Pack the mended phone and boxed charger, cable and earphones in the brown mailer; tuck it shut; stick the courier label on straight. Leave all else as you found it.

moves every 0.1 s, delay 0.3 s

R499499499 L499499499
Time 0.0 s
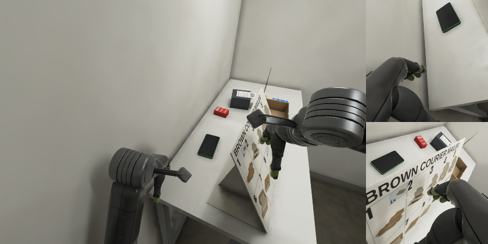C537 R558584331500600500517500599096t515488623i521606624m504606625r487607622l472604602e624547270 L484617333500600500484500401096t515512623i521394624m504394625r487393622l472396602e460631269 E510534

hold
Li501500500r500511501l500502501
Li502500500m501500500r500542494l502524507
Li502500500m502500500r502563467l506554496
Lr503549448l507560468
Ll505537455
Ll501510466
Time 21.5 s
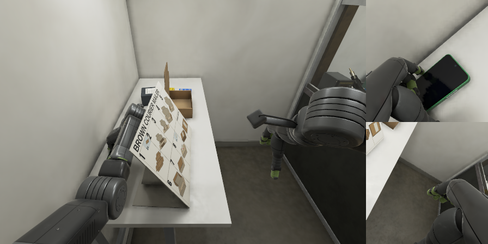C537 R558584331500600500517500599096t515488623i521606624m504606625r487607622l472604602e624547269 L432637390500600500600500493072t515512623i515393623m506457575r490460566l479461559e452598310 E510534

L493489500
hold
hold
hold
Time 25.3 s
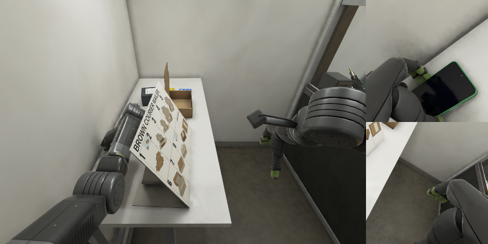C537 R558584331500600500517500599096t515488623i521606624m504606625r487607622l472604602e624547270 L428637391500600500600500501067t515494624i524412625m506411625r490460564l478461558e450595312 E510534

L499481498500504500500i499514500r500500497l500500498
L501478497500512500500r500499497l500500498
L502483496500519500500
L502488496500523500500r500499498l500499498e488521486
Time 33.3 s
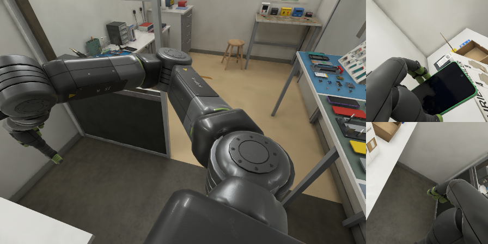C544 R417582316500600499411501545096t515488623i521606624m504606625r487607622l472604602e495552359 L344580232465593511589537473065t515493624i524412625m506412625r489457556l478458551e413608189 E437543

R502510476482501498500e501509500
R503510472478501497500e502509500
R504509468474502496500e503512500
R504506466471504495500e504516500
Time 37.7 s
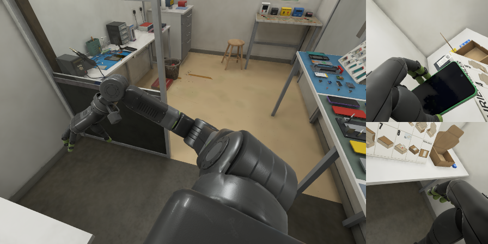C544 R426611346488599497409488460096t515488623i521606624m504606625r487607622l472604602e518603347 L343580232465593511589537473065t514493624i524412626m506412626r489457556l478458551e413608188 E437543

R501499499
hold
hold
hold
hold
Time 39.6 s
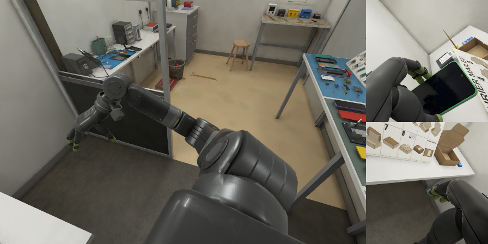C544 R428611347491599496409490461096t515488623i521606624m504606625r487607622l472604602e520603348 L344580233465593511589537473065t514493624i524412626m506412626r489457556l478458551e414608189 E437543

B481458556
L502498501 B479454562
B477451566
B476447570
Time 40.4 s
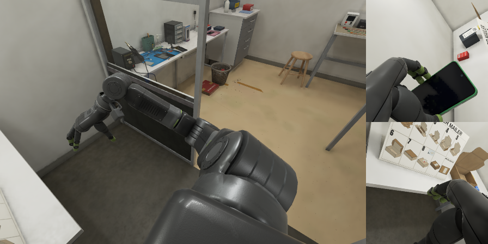C544 R427611347491599496409490461096t515488623i521606624m504606625r487607622l472604602e519603348 L344580233465593511589537473065t514493624i524412626m506412626r489457556l478458551e413608189 E437543

B473437584
B473435586
B472435586
Lt500477498 B473437583
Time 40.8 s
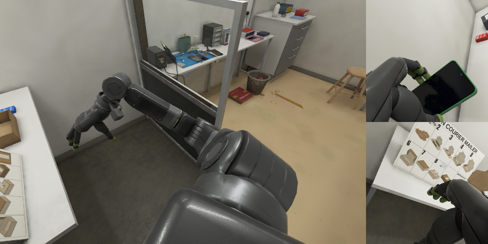C544 R427611347490599496409490461096t515488623i521606624m504606625r487607622l472604602e518603350 L343580233465593511589537473065t516493624i523412625m506412626r489457556l478458551e417608188 E437543

B473438582
B474439581
B474441579
B475443576
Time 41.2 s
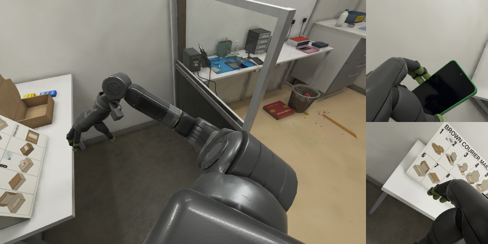C544 R427611347490599496409490461096t515488623i521606624m504606625r487607622l472604602e518603347 L343580233465593511589537473065t516493624i523412625m506412626r489457556l478458551e412608189 E437543

B476445574
B477449569
B478453564
B480457558
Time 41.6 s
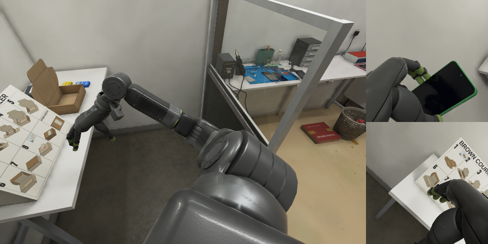C544 R427611347490599496409490461096t515488623i521606624m504606625r487607622l472604602e518603350 L343580233465593511589537473065t514493624i523413625m506413626r489457556l478458551e416608188 E437543

B483461552
B484465547
B486470541
B488475534
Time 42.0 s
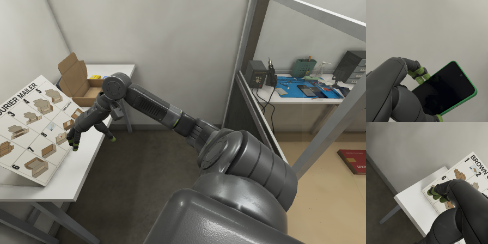C544 R427611346490599496409490461096t515488623i521606624m504606625r487607622l472604602e518603347 L343579232465593511589537473065t514493624i523413625m506413626r489457556l478458551e412608188 E437543

B490480527
B492486519
B495491512
hold
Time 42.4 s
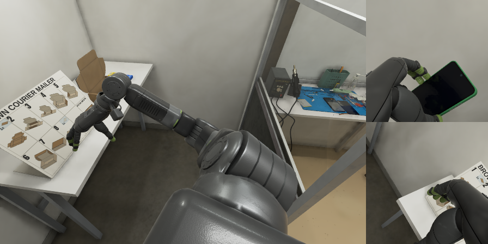C544 R427611346490599496409490461096t515488623i521606624m504606625r487607622l472604602e518603347 L343580232465593511589537473065t514493624i523413625m506413626r489457556l478458551e414608188 E437543

B501498501
B502495501
B503490502
B505485503
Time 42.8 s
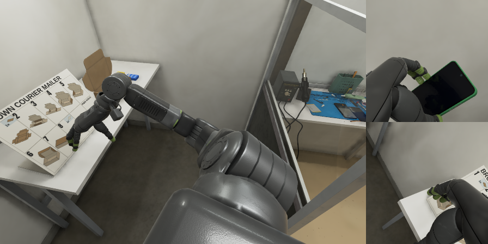C544 R427611346490599496409490461096t515488623i521606624m504606625r487607622l472604602e518603347 L343580232465593511589537473065t514493624i523413625m506413626r489457556l478458551e412608188 E437543

B506480503
B507476504
B508473505
B510469506
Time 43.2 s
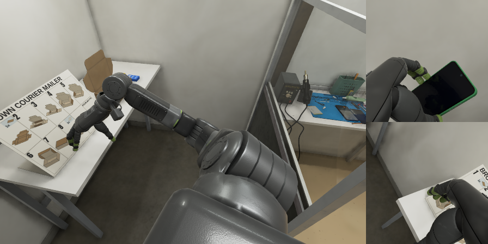C544 R427611347491599496409490461096t515488623i521606624m504606625r488607622l472604602e519603348 L343580233465593511589537473065t514493624i523413625m506413626r489457556l478458551e413608190 E437543

B511465506
B512461506
B513458507
B515454508
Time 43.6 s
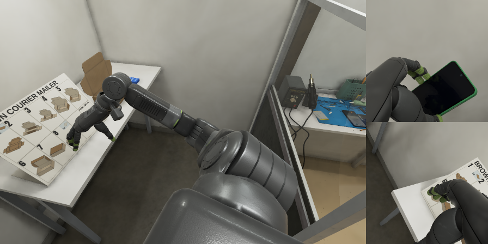C544 R427611347490599496409490461096t515488623i521606624m504606625r487607622l472604602e519603348 L343580233465593511589537473065t514493624i523413625m506413626r489457556l478458551e413608189 E437543

B515452509
B516448509
B517446510
B518442510
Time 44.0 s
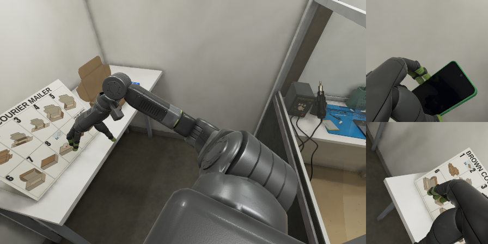C544 R427611347490599496409490461096t515488623i521606624m504606625r487607622l472604602e519603351 L343580233465593511589537473065t514493624i523413625m506413626r489457556l478458551e414608191 E437543

B519441511
B519439511
B520438511
B520436511
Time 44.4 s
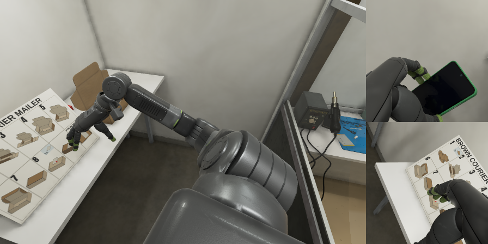C544 R427611347490599496409490461096t515488623i521606624m504606625r487607622l472604602e519603348 L343580233465593511589537473065t514493624i523413625m506413626r489457556l478458551e413608189 E437543

B521434511
B521433512
B521433512
B522432512
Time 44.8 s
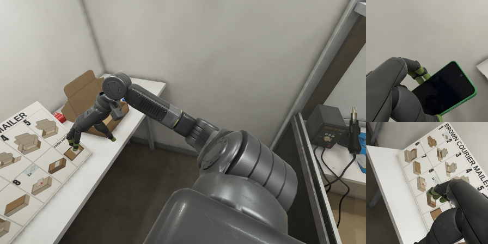C544 R427611347490599496409490461096t515488623i521606624m504606625r487607622l472604602e519603351 L343580233465593511589537473065t514493624i523413625m506413626r489457556l478458551e414608192 E437543

B522432512
B521433512
B521433512
B521434511
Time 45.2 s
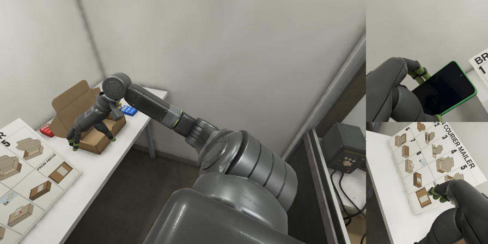C544 R427611347490599496409490461096t515488623i521606624m504606625r487607622l472604602e519603347 L343580233465593511589537473065t514493624i523413625m506413626r489457556l478458551e413608188 E437543

B521434511
B520437511
Lt500476498i500513500m501509499 B520438511
B519440511
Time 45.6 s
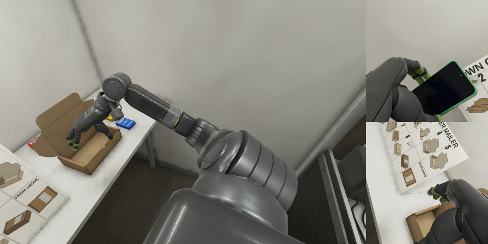C544 R427611347490599496409490461096t515488623i521606624m504606625r487607622l472604602e519603347 L343580233465593511589537473065t514493624i523413625m506413626r489457556l478458551e413608189 E437543

B518441511
B517444510
B517446509
Lt503476497m499509498 B516450509
